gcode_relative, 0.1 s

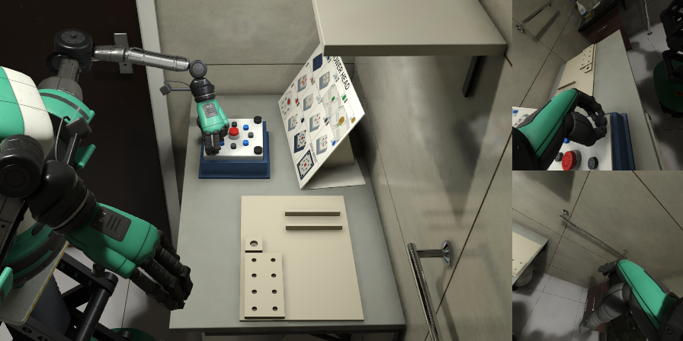R 439 -272 547, 0 0 -100, 100 0 0, 96, tips 15 -12 123, 21 106 124, 4 106 125, -13 107 122, -28 104 102. L 310 493 94, -1 1 -100, -57 82 1, 16, tips 15 -31 124, 24 -62 125, 5 -60 125, -10 -43 56, -22 -42 51. Base. Camera 665 -671 1154, -13 71 -69, 98 19 1

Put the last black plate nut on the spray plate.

T2 G91 G1 X0.4 Y0.0 Z-0.1 A-0.2 B-0.1 C-10.7 S0.9
